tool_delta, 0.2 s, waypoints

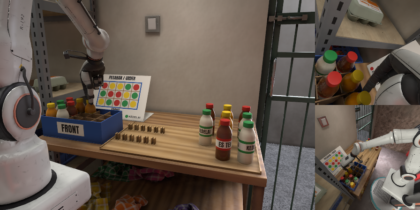R -314 237 1035, 1 100 -2, -45 2 89, 16, tips 21 39 177, 22 88 178, 9 64 89, -14 60 80, -31 60 72. Camera 379, 0 25 97, 100 0 0

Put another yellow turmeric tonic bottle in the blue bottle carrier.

R483485478500500500510t500491500i499512500m500497504r500500504l501498504
